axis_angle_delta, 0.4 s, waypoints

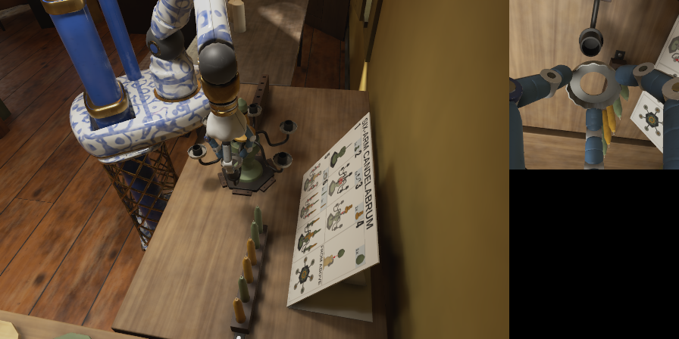R 87 -461 989, 0 1 -100, 58 -81 -1, 46, tips 0 -32 146, 27 15 145, -27 16 145. Base. Camera -67 -1019 1551, 24 64 -72, 91 -40 -5

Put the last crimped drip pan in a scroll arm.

position: -0.7 -0.4 -3.8; rotation: -0.91 0.41 -0.02 0.5; gripper: 3.2; thumb: 0.0 1.0 -0.3; index: -1.2 -0.7 -0.4; middle: 1.2 -0.7 -0.4
base: 0.0 0.0 0.0
